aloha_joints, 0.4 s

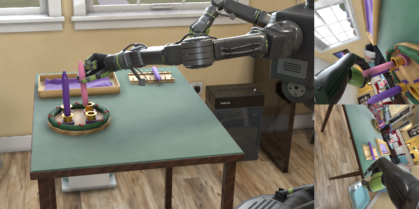R joints 70 28 -47 58 88 -82 -75, 622 -177 100, 25 1 -97, -1 100 0, 5, tips 15 32 124, 16 61 125, 6 44 74, -10 40 66, -22 39 60. L joints 97 74 -113 91 12 -40 18, 591 569 142, 39 83 -41, -91 42 -1, 13, tips 15 -33 124, 23 -62 125, 7 -60 125, -10 -43 56, -22 -42 51. Torso joints 310. Base. Camera -649 1692 720, 58 -72 -38, -78 -63 1
[1.701, 1.291, -1.968, 1.594, 0.213, -0.703, 0.312, 0.13, 0.015, -0.033, 0.124, 0.023, -0.062, 0.125, 0.007, -0.060, 0.125, -0.010, -0.043, 0.056, -0.022, -0.042, 0.051, 1.218, 0.494, -0.822, 1.018, 1.535, -1.433, -1.307, 0.05, 0.015, 0.032, 0.124, 0.016, 0.061, 0.125, 0.006, 0.044, 0.074, -0.010, 0.040, 0.066, -0.022, 0.039, 0.060, 0.310, 0.000, 0.000, 0.000]

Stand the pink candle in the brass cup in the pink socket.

[1.615, 1.320, -1.943, 1.676, -0.057, -0.786, 0.501, 0.00, 0.020, -0.053, 0.117, 0.021, -0.049, 0.121, 0.006, -0.052, 0.121, -0.010, -0.043, 0.056, -0.022, -0.042, 0.051, 1.218, 0.493, -0.822, 1.017, 1.535, -1.433, -1.307, 0.05, 0.015, 0.033, 0.124, 0.015, 0.061, 0.125, 0.006, 0.044, 0.074, -0.010, 0.040, 0.066, -0.021, 0.039, 0.060, 0.310, 0.000, 0.000, 0.000]
